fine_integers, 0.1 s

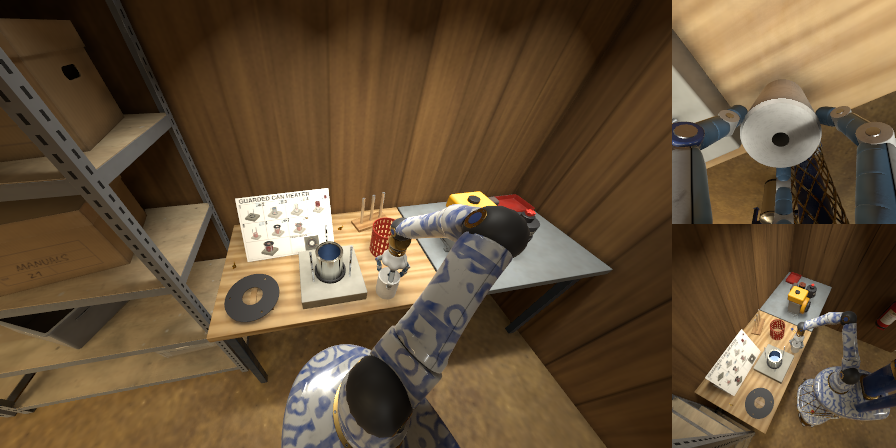R 361 -327 107, -1 0 -100, -97 -24 1, 78, tips 0 -51 147, 40 22 147, -39 22 147. Base. Camera 13 110 842, 65 -36 -67, -49 -87 0
36069,-32687,10739,24734,-19265,-90,7835,0,-5102,14665,4004,2235,14674,-3894,2184,14657,0,0,0

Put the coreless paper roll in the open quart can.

36122,-32609,11815,24737,-19266,-92,6335,0,-4712,14653,3243,1921,14576,-3201,1838,14561,1,0,0
